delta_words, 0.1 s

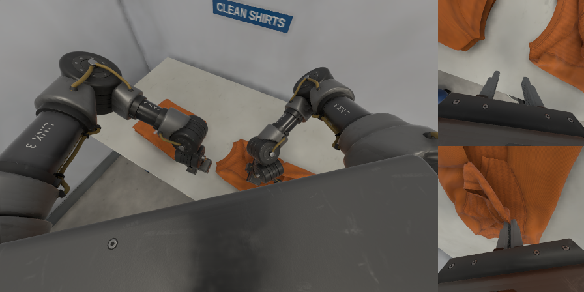R 145 692 235, -10 95 29, -38 24 -90, 3. L -85 624 233, 1 98 17, 93 6 -36, 48. Base. Head -12 62. Camera 766, 0 88 47, 100 0 0

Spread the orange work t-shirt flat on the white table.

R left 12 away 14 ccw 1 close 3 L left 13 away 8 ccw 1 B491500483
